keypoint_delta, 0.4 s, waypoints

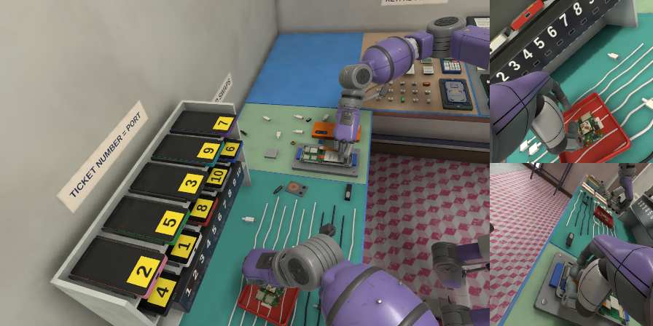R 202 688 661, -1 100 -2, -40 -3 -92, 2, tips 18 34 107, 18 57 109, 7 45 63, -10 42 56. L -50 657 282, 0 100 0, 89 0 -46, 12, tips 18 -28 107, 18 -66 108, 6 -44 74, -10 -40 66. Base. Camera 719, -11 71 69, 99 15 0

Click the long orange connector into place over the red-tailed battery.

R500505502498500496503500503t501508496i502491495m500500500r499501499 L500500500504500498496500502t500500500m500500500r500500500 B500500500
